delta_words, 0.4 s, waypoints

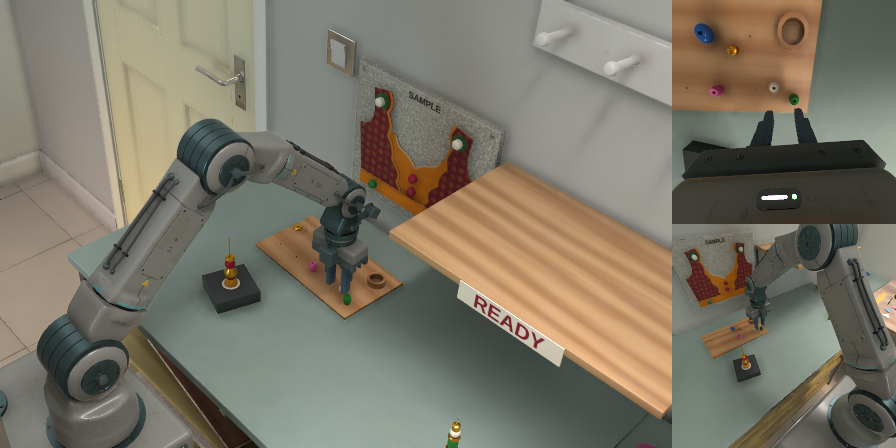R 55 1177 1285, 0 100 0, 74 0 -67, 29. Base. Camera 2101, 3 62 78, 100 -4 0

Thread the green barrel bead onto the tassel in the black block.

R right 22 down 15 near 3 ccw 1 B500500500
